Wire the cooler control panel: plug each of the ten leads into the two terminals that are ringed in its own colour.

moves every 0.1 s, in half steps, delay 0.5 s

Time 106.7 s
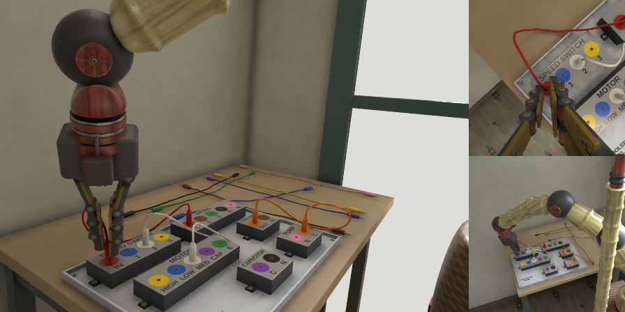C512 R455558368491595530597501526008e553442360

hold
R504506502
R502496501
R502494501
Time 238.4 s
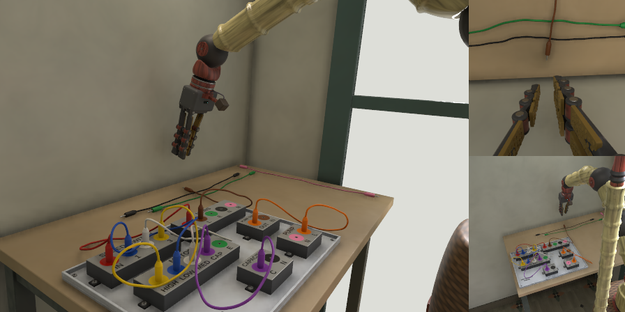C512 R467550486475596515441497419022e565441421

R511508488495500493500
R520516474488502485500
R526524464485504481500
R529524461482504479500
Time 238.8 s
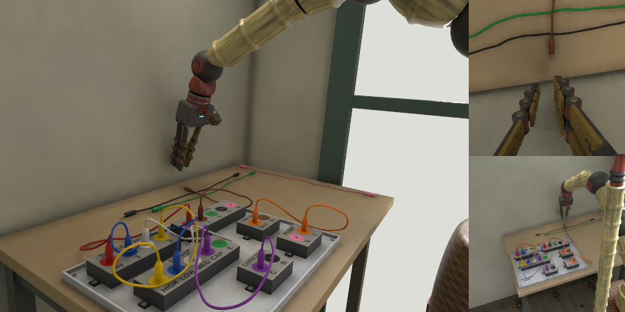C512 R466557489476595519433498426022e562445423

R528524463482504479500
R525522470485502481500
R518526478489502487500
R513526489495502493500
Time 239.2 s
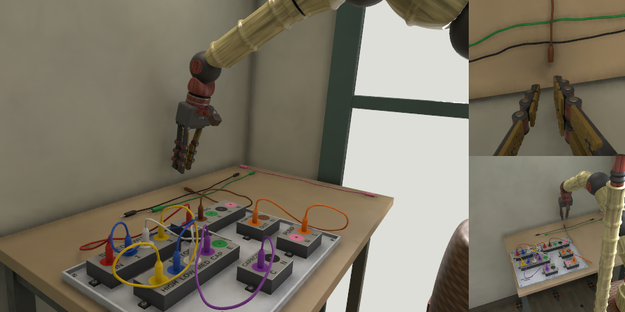C512 R468559486482597515433498426022e561447423

R507524495
R504518497498500499500
R504510497
hold
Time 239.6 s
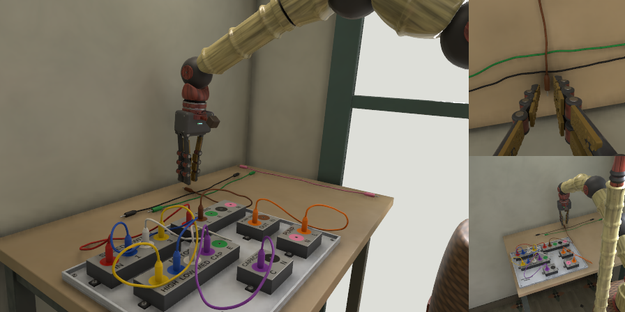C512 R473565478497600503431500428022e557453424

hold
R504502500500500500490
R504502500500500500490
R503502499500500500490
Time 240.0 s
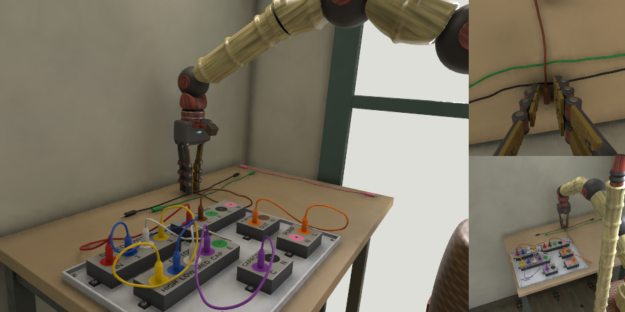C512 R475571477500600500430500429022e555457425

hold
hold
R504500500502500501490
R504500500502500501494
R504500500499500502494
